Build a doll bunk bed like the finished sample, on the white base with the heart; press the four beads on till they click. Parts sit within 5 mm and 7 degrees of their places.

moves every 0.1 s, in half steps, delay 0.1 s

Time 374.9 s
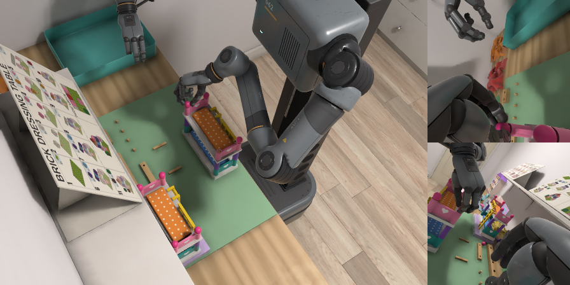C560 R457792499508594467520466408022t517528623i525566624m506566624r487540566e498699576 L499801462483592463595506470010t517467623i525441624m506440625r486457557e559763386

Lt500501500i500499500m500499500
Lt500501500
Lt500501500i500498500m500498500
Lt500502500i500497500m500497500
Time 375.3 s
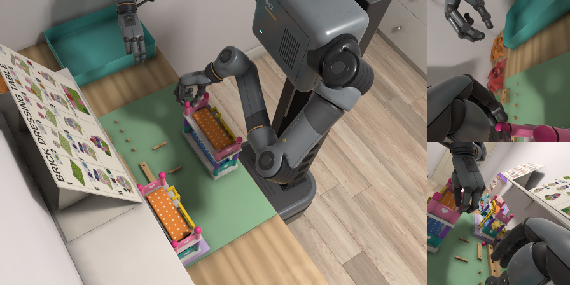C560 R457792499508594467520466408022t517528623i525566624m506566624r487540566e498699576 L499801462483592463595506470013t517469624i525440624m506438625r486457557e559763386

Lt500506500i501493500m500494500r500501501
Lt500506500i501493500m500493500r500501505
Lm500496500
Lr500501505
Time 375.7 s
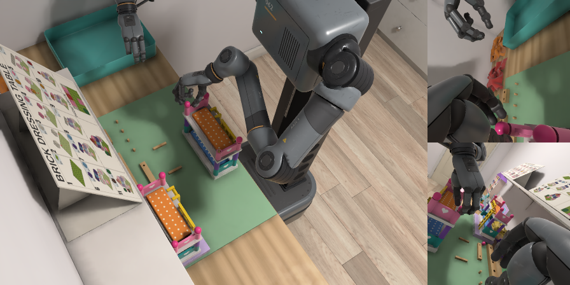C560 R457792499508594467520466408022t517528623i525566624m506566624r487540566e498699576 L499801462483592463595505470026t516474624i525433624m506432625r487458559e559763386

L500498500502500500500r500501505
L499494496513500493500r500501504
L498488492528500486500r500501503
L498484492534500485500r500501502
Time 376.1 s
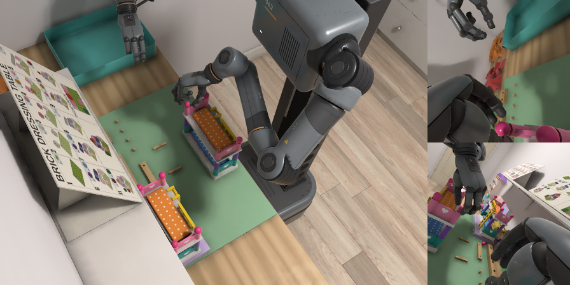C560 R457792499508594467520466408022t517528623i525566624m506566624r487540566e498699576 L499800462488595473596504471027t516475624i525432624m506431625r487459565e562763383

L496484491534500485500
L496486491534500485500
L496488493532500486500
L497492496520500490500
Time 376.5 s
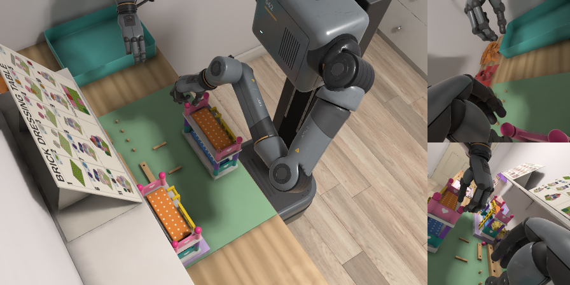C560 R457792499508594467520466408022t517528623i525566624m506566624r487540566e498699576 L498797461499600497596500471027t516475624i525432624m506431625r487460567e569763378

L500496498
hold
hold
Lt500497500i500502500m500503500
Lt500495500i500504500m500506500
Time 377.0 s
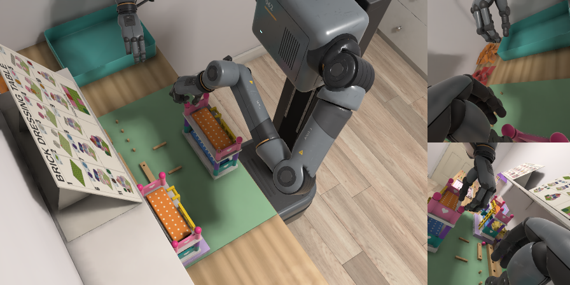C560 R457792499508594467520466408022t517528623i525566624m506566624r487540566e498699576 L498797461501600500596499471027t516475624i525432624m506431625r487460567e570763377

hold
Lt500496500i500504500m500506500
Lt500496500i500504500m500506500
Lt500496500i500504500m500506500
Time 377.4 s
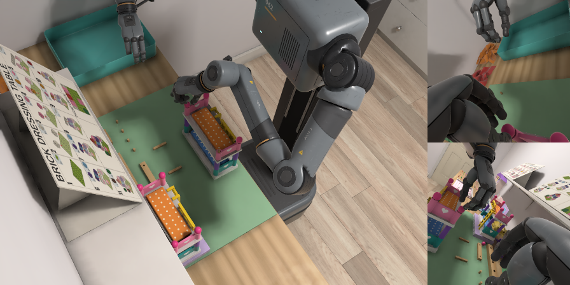C560 R457792499508594467520466408022t517528623i525566624m506566624r487540566e498699576 L498797461501600500596499471016t517470624i525436624m506438625r487460567e570763377

Lt500496500i500504500m500506499
Lt500496500i500504500m500506499
Lt500496500i500504500m500505500
Lt500495500i500504500m500504500
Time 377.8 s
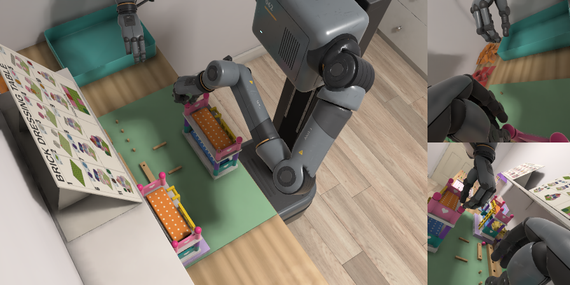C560 R457792499508594467520466408022t517528623i525566624m506566624r487540566e498699576 L498797461501600500596499471005t517465624i525441624m506446624r487460567e570763377

Lt500495500i500504500
Lt500495500i500505500
Lt500497500i500503500
L500502500t501494498i500503499m500503499r500500499
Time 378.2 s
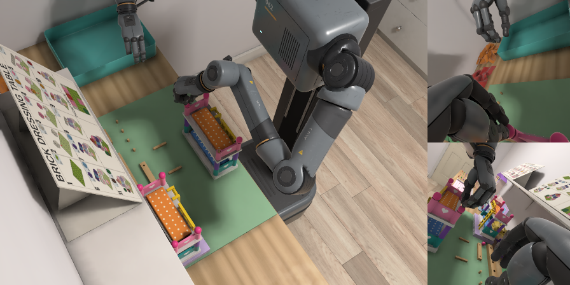C560 R457792499508594467520466408022t517528623i525566624m506566624r487540566e498699576 L498797461501600500596499471000t517460624i524446625m506449624r487460567e570763377

L500504500t502484494i499507497m500507496r500500497
L500506500t502483493i499508497m500508496
L500506500t501492497i500504498m500503498r500500497
L502508500t501499499i500501499m500501500r500500497
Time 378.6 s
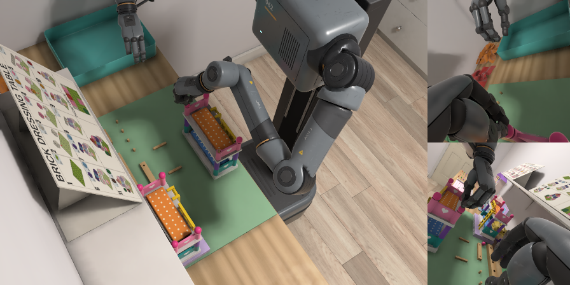C560 R457792499508594467520466408022t517528623i525566624m506566624r487540566e498699576 L498798461501600500596499471000t517457623i524447624m506451623r487460564e570763378

L502512500t501496499i500503499m500503500r500500497
L502514498m500503500r500499498
L500518498r500499500
L500522498
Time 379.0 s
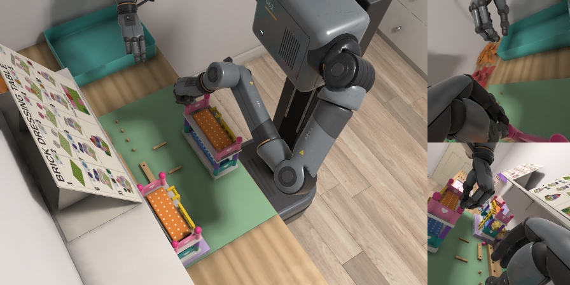C560 R457792499508594467520466408022t517528623i525566624m506566624r487540566e498699576 L498798461500600500596500471000t517458623i524446625m506452624r487459561e570763378

L502526498r500500502
L502530498
L501534496
L503538495
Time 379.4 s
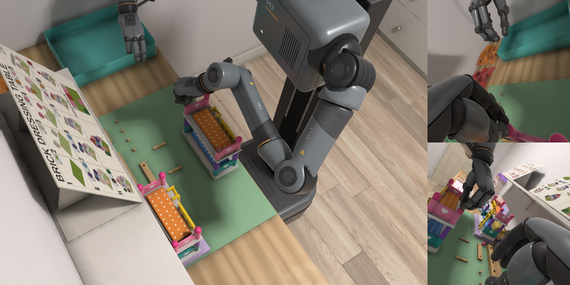C560 R457792499508594467520466408022t517528623i525566624m506566624r487540566e498699576 L498799462499600501596501471000t518458623i524446625m506452624r487459563e570764378

L498502498500500498500
L498500498500500498500
hold
hold
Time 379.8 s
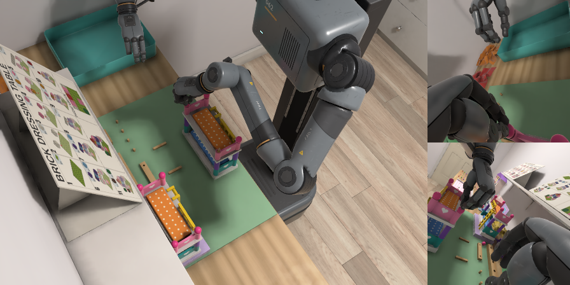C560 R457792499508594467520466408022t517528623i525566624m506566624r487540566e498699576 L497798462499600501596501471000t517458623i524446625m506452624r487459563e570764378

hold
hold
L500494498
L498480498
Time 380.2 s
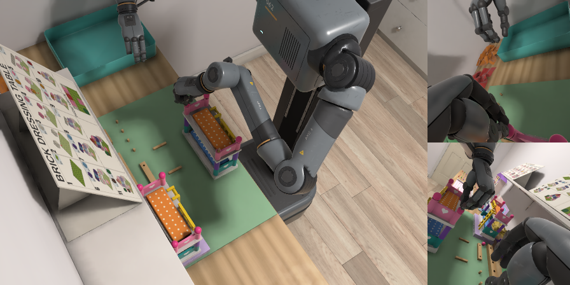C560 R457792499508594467520466408022t517528623i525566624m506566624r487540566e498699576 L498798462499600501596501471000t517458623i524446625m506452624r487459563e570764378

L498470500m500500499
L500466500t500493498m500501499
L500468500t500492497i500504498m500502498
L502474500t501491497i500505498m500503498r500500499
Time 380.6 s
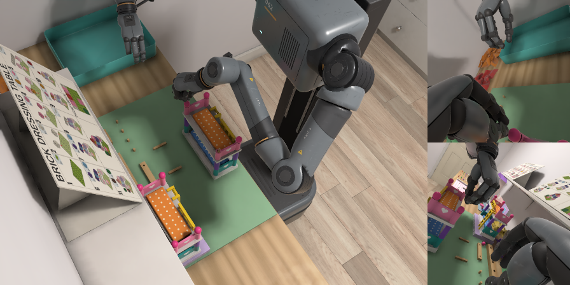C560 R457792499508594467520466408022t517528623i525566624m506566624r487540566e498699576 L498792461499600501596501471000t517457623i524447625m506451624r487459563e569763378

L500484500t501490496i500506498m500504498
Lt501489496m500504498r500500498
Lt501492497i500505498m500503498r500500497
Lt500498499i500502499m500500499
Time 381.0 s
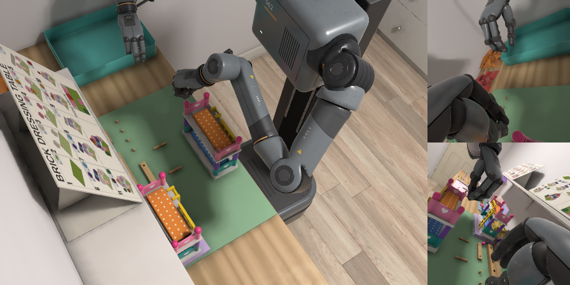C560 R457792499508594467520466408022t517528623i525566624m506566624r487540566e498699576 L498789461500600501596501471000t517456623i524446625m506451624r487459561e567762378

R502500498t500497500i500502500m500502500 L502498498t500499499m500499500r500499499
R503498485501496504500 L504486489500502502500
R504498469499492506500i500502500m500502500 L509474476501504504500m500501500r500500501
R508506449500488510500 L517470452503506505500m500501500
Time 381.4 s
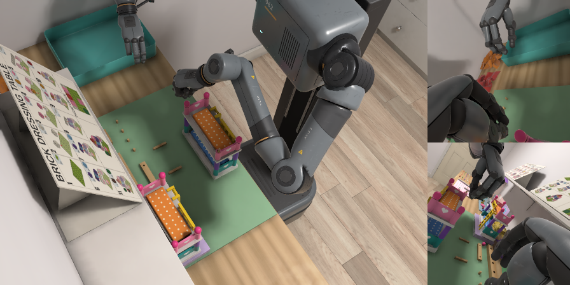C560 R457792496507594467524467409026t517525623i525568624m506568624r487540566e497699575 L498787459498600501595502469000t517458623i524446624m506450624r487458560e569760375

R509516435499486515500 L521474431503506505500r500500501e562466445
R510520429499484515500 L520484425503506505500r500500501e571460445
R511522433498486513500 L515490430501508506500
R508522437499486515500 L509494435501508506500e584512490
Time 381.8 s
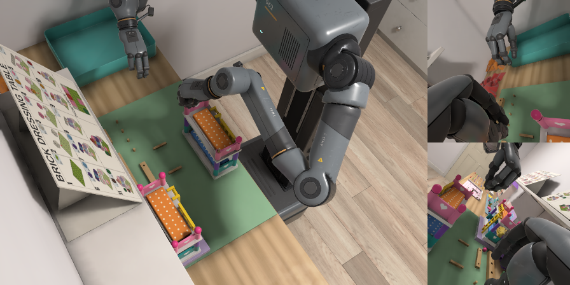C560 R459795483502594467536469412027t517525623i525568624m506568625r487540566e491702571 L502783446494600503594507465000t517458623i524446624m506450624r487459561e580755366

R509524441497486515500 L508496437501506506500e600584550
R509524441496486513500 L509498435503506504500t500497500e599610588
R510524439496484513500 L510500429501506504500e582584586
R512530426495482515500 L514502418501506506500e573560579
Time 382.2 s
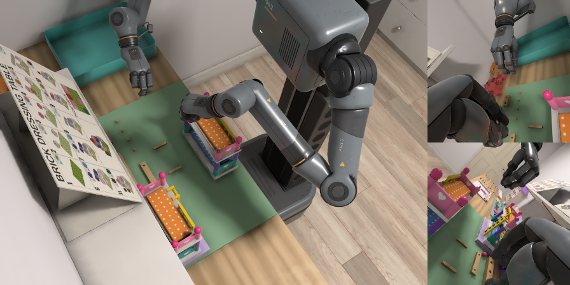C560 R461800470496594465548471417027t517525623i525568624m506568625r487540566e485707564 L504781432490599506591511461000t517458623i524446624m506450624r487459561e599766373

R513540412493480518500 L521504402502508508500e574534555
R513544404492478520500 L534506395504510507500e576510534
R515544401490476520500 L547506399504510507500e578494523
R515544403490476520500 L561506406504510509500e583482518
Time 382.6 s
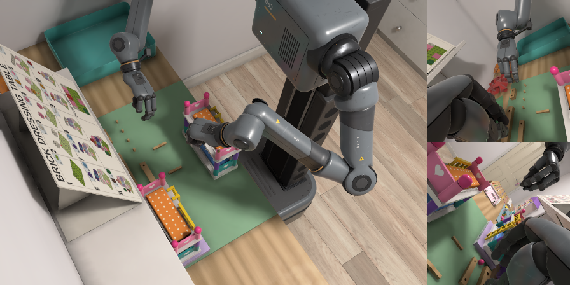C560 R463809450490591459564474428027t517525623i525568624m506568625r487540566e477716552 L509783411485598509588517455000t517458623i524446624m506450624r487459561e616774386

R516546405487476519500 L573508416504510509500e585474518
R514546405487476519500 L580510423504510507500e580474525
R514550407487476517500 L584510428504510507500e570476533
R511550412485478517500 L586512432504510507500e560480535
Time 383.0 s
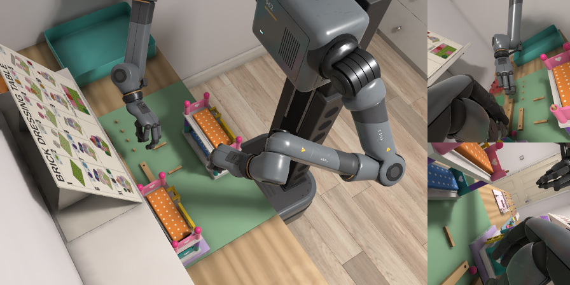C560 R466821427487584447581479445027t517525623i525568624m506568625r487540566e473733530 L528785392478597514582526449000t517458623i524446624m506450624r487459561e638768393

R511548420487480515500 L584516432505510505500e547484533
R508542439488484511500 L577518434505510505500e529490525
R506534458491488508500 L565518436505510505500
R504524477495494505500 L548520446505508503500
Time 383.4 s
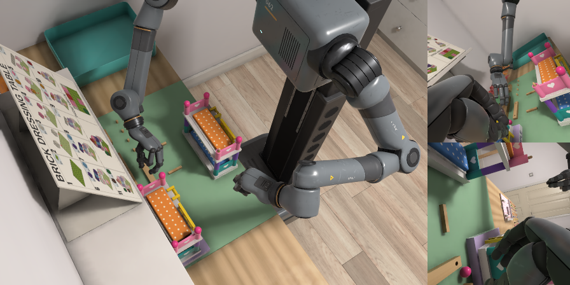C560 R468829413487578439588481457027t517525623i525568624m506568625r487540566e475742518 L543788379475595518577531445000t517458623i524446624m506450624r487459561e645766398

R500510492 L531520459502506502500
R498502500 L516516476502504502500
hold
hold
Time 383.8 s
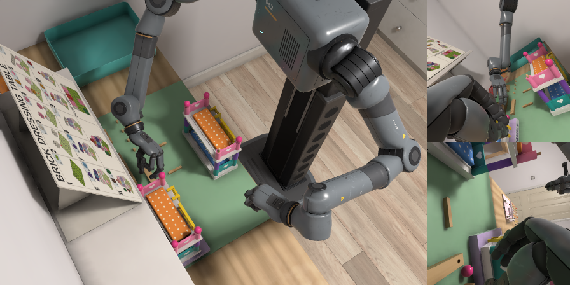C560 R468831411487577438589482459027t517525623i525568624m506568625r487540566e477745515 L549791372473594522574535442000t517458624i524446624m506450624r487459561e645766398

hold
R500504500
R504518491
R509534484
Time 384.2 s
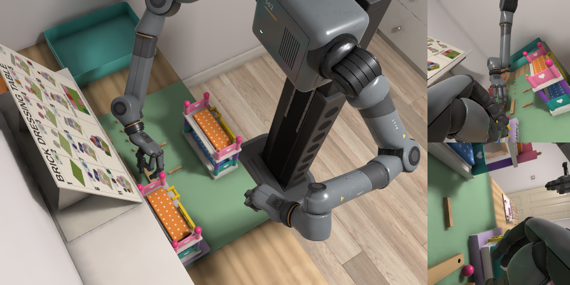C560 R468832411487577438589482459027t517525623i525568624m506568625r487540566e477746515 L548791372474594522574534442000t517458624i524446624m506450624r487459561e645766398

R513546481
R513550481
R508546480
R502536479
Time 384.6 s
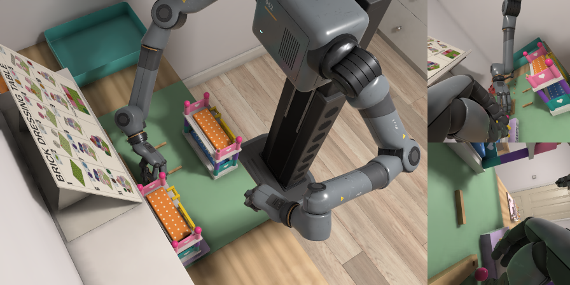C560 R471843406487577438589482459027t517525623i525568624m506568625r487540566e484754506 L548791372474594522574534442000t517458624i524446624m506450624r487459561e645766398

R498528482
R497520486
R498510490
R499502496 L500500500
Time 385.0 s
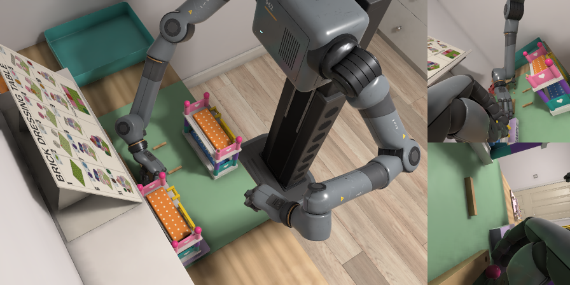C560 R471847403487577438589482459027t517525623i525568624m506568625r487540566e488758500 L548791372474594522574534442000t517458624i524446624m506450624r487459561e645766398

hold
hold
Rt500502500i500498500m500497500
Rt500504500i500496500m500495500
Ri500496500m500495500
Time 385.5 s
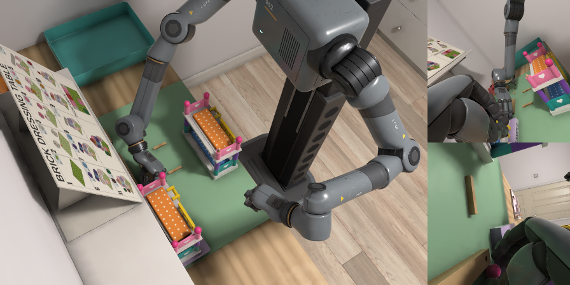C560 R471847403487577438589482459025t517526623i525567624m506567625r487540566e489758499 L548791372474594522574534442000t517458624i524446624m506450624r487459561e645766398

Rt500504500i500496500m500495500
Ri500496500m500495500
Rt500503500i500496500m500495500
Rt500503500i500495500m500495500
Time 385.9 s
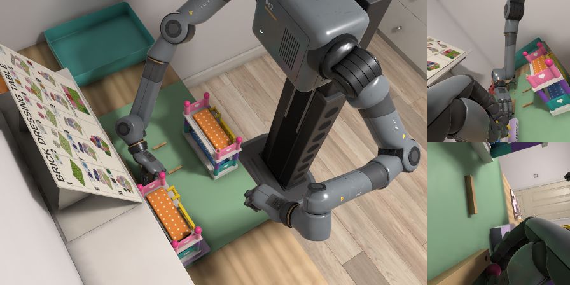C560 R471847403487577438589482459015t517530623i525562625m506560625r487540566e489758499 L548791372474594522574534442000t517458624i524446624m506450624r487459561e645766398

Rt500499500i500495500m500495500
Rt500502499i500499499m500499499
Rt501509498i500497499m500497498r500500498
Rt502516496i500496498m500495497r500500497
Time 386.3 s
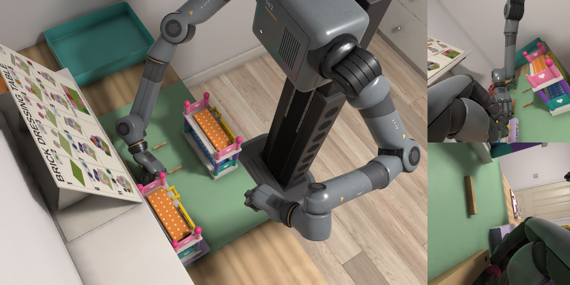C560 R471847403487577438589482459013t517529623i525560625m506558625r487540566e489758499 L548791372474594522574534442000t517458624i524446624m506450624r487459561e645766398

Rt502516496i500494498m500494497
R500498500i499492498m500492497r500500497
R502486500500498500500t501514496r500500497
R504470501500496500500i499491497
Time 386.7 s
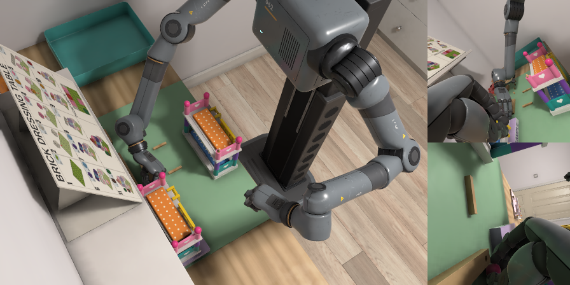C560 R471846403487577438590482459009t517533623i525561625m506556624r487540562e488758500 L548791372474594522574534442000t517458624i524446624m506450624r487459561e645766398

R513454506500492500500r500500497
R525442511500488500500
R540430517500484500500
R555424520500480500500m500495497r500501498e459438539
